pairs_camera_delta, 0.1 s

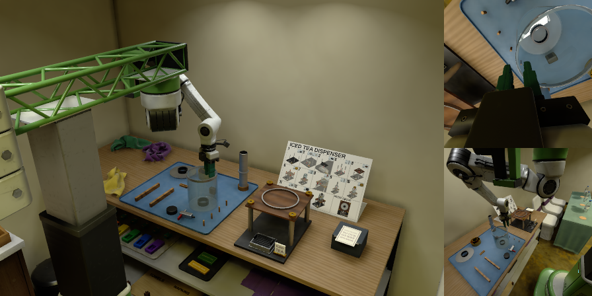R -57 117 1791, 2 91 42, -56 -33 76, 21. Base. Camera 1073, -2 -91 -42

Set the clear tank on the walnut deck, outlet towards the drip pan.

position x=+0 y=+3 z=+1
